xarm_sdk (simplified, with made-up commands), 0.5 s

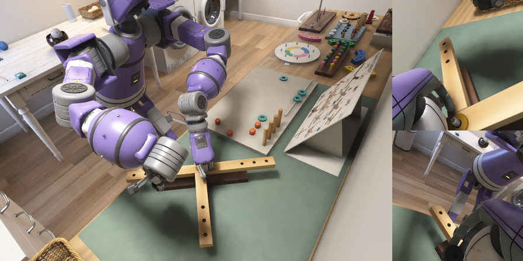R 511 -340 173, 0 0 -100, -94 34 0, 26, tips 15 27 124, 24 68 125, 6 68 125, -10 43 56. L 535 -186 81, -5 4 -100, -76 64 7, 22, tips 17 -21 107, 17 -73 107, 6 -44 70, -10 -41 62. Base. Camera 876 -542 736, -49 52 -70, 79 61 -10
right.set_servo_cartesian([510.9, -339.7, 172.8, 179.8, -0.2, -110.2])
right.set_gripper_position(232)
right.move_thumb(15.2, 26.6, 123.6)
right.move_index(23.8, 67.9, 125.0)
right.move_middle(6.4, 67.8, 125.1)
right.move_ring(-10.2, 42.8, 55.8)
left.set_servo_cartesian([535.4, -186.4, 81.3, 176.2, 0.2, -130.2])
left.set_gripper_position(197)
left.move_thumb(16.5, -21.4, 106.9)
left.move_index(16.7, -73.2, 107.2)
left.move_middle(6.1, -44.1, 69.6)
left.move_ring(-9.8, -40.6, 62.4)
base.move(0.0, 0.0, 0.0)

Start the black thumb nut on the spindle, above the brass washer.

right.set_servo_cartesian([511.0, -339.7, 172.8, 179.9, -0.2, -110.2])
right.set_gripper_position(103)
right.move_thumb(16.4, 41.9, 119.5)
right.move_index(22.6, 60.0, 123.1)
right.move_middle(5.9, 59.9, 121.8)
right.move_ring(-10.2, 42.0, 56.1)
left.set_servo_cartesian([533.4, -181.9, 112.6, 176.2, -0.1, -130.4])
left.set_gripper_position(198)
left.move_thumb(16.5, -21.1, 106.9)
left.move_index(16.4, -72.8, 107.3)
left.move_middle(6.1, -43.9, 73.9)
left.move_ring(-9.8, -40.2, 65.6)
base.move(0.0, 0.1, 0.0)
